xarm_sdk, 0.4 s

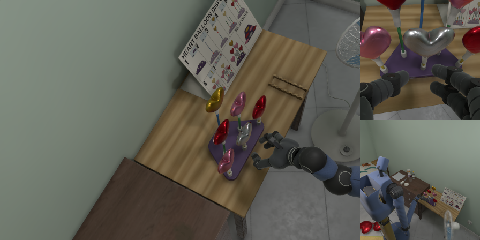R 661 -242 164, 67 -9 -74, -13 -99 1, 34, tips 0 -29 177, 15 28 178, -15 28 178. Base. Camera 434 237 1526, 35 -29 -89, -83 -54 -16
arm.set_servo_cartesian([661.0, -241.8, 164.0, 179.4, -42.3, -6.9])
arm.set_gripper_position(189)
arm.move_thumb(0.0, -28.7, 176.9)
arm.move_index(15.2, 27.6, 178.2)
arm.move_middle(-15.2, 27.7, 178.4)
base.move(0.0, 0.0, 0.0)

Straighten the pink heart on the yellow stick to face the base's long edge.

arm.set_servo_cartesian([669.1, -180.1, 153.1, 180.6, -52.7, -12.0])
arm.set_gripper_position(188)
arm.move_thumb(0.0, -28.7, 177.0)
arm.move_index(15.2, 27.5, 178.2)
arm.move_middle(-15.2, 27.6, 178.5)
base.move(0.0, 0.1, 0.0)
